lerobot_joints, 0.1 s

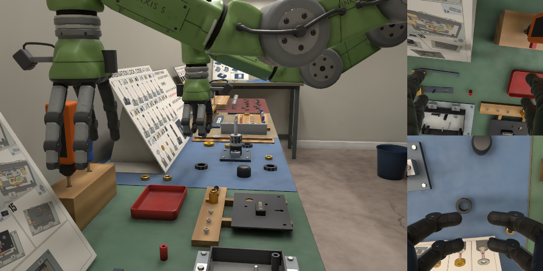R joints -32 -4 48 67 119 148 38, 444 23 97, -1 -2 -100, -39 92 -1, 29, tips 19 -22 130, 18 22 131, -18 22 131, -18 -22 131. L joints 42 -36 92 59 115 153 -164, 344 436 178, 0 0 -100, 54 -84 0, 126, tips 18 74 147, 18 -74 147, -18 -74 147, -18 74 147. Torso joints 798. Base. Camera -80 744 306, 56 -80 -23, -82 -58 -1
{"right_j1.pos": -31.6, "right_j2.pos": -3.7, "right_j3.pos": 47.8, "right_j4.pos": 67.3, "right_j5.pos": 119.3, "right_j6.pos": 147.9, "right_j7.pos": 38.2, "right_grip.pos": 23, "right_thumb_x.pos": 18.6, "right_thumb_y.pos": -22.3, "right_thumb_z.pos": 130.5, "right_index_x.pos": 18.4, "right_index_y.pos": 22.3, "right_index_z.pos": 130.7, "right_middle_x.pos": -18.4, "right_middle_y.pos": 22.5, "right_middle_z.pos": 130.6, "right_ring_x.pos": -18.4, "right_ring_y.pos": -22.2, "right_ring_z.pos": 130.7, "left_j1.pos": 42.0, "left_j2.pos": -35.7, "left_j3.pos": 92.0, "left_j4.pos": 58.5, "left_j5.pos": 115.4, "left_j6.pos": 153.2, "left_j7.pos": -163.7, "left_grip.pos": 100, "left_thumb_x.pos": 18.4, "left_thumb_y.pos": 74.0, "left_thumb_z.pos": 146.6, "left_index_x.pos": 18.4, "left_index_y.pos": -74.1, "left_index_z.pos": 146.5, "left_middle_x.pos": -18.4, "left_middle_y.pos": -74.1, "left_middle_z.pos": 146.5, "left_ring_x.pos": -18.4, "left_ring_y.pos": 74.1, "left_ring_z.pos": 146.5, "t1.pos": 798.1, "forward.pos": 0.0, "left.pos": 0.0, "turn_left.pos": 0.0}

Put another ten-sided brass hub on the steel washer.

{"right_j1.pos": -35.7, "right_j2.pos": 5.1, "right_j3.pos": 36.1, "right_j4.pos": 67.0, "right_j5.pos": 126.6, "right_j6.pos": 138.9, "right_j7.pos": 50.9, "right_grip.pos": 23, "right_thumb_x.pos": 18.6, "right_thumb_y.pos": -22.4, "right_thumb_z.pos": 130.5, "right_index_x.pos": 18.4, "right_index_y.pos": 22.4, "right_index_z.pos": 130.7, "right_middle_x.pos": -18.4, "right_middle_y.pos": 22.2, "right_middle_z.pos": 130.5, "right_ring_x.pos": -18.4, "right_ring_y.pos": -21.5, "right_ring_z.pos": 130.4, "left_j1.pos": 42.1, "left_j2.pos": -35.6, "left_j3.pos": 92.0, "left_j4.pos": 58.4, "left_j5.pos": 115.4, "left_j6.pos": 153.3, "left_j7.pos": -163.8, "left_grip.pos": 100, "left_thumb_x.pos": 18.4, "left_thumb_y.pos": 74.0, "left_thumb_z.pos": 146.6, "left_index_x.pos": 18.4, "left_index_y.pos": -74.1, "left_index_z.pos": 146.5, "left_middle_x.pos": -18.4, "left_middle_y.pos": -74.1, "left_middle_z.pos": 146.5, "left_ring_x.pos": -18.4, "left_ring_y.pos": 74.1, "left_ring_z.pos": 146.5, "t1.pos": 798.1, "forward.pos": -0.1, "left.pos": -0.1, "turn_left.pos": 0.0}
